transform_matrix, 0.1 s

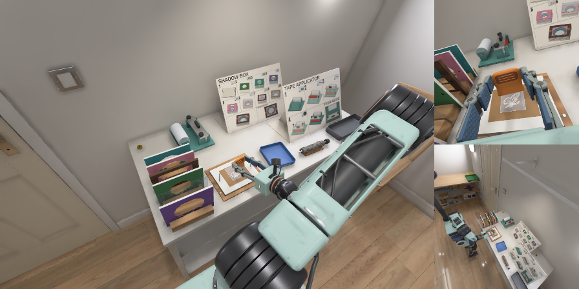R 406 -251 110, 94 11 -31, 11 -99 -3, 57. Base. Head -29 46. Camera -10 97 767, 61 -33 -72, -48 -88 0
matrix: 0.311 0.108 0.944 0.406 0.006 -0.994 0.111 -0.251 0.950 -0.029 -0.310 0.110; gripper: 0.057
base: 0.000 0.000 0.000
head: -0.500 0.799

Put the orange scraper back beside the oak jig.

matrix: 0.463 0.252 0.850 0.447 0.029 -0.963 0.269 -0.274 0.886 -0.100 -0.453 0.130; gripper: 0.045
